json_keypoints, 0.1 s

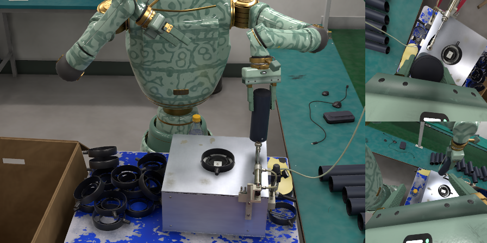R 396 -22 478, 8 79 -61, 89 22 40, 110. L 576 212 330, 33 1 -94, 6 -100 1, 56. Camera 2119 -174 1222, -85 8 -52, 9 100 0
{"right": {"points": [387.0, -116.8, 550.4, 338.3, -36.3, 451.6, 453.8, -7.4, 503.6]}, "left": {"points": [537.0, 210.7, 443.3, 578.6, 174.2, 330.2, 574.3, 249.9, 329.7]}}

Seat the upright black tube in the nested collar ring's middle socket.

{"right": {"points": [386.7, -117.0, 550.6, 338.1, -36.4, 451.8, 453.6, -7.6, 503.9]}, "left": {"points": [539.2, 158.3, 445.7, 578.4, 124.3, 332.6, 578.7, 190.3, 332.1]}}
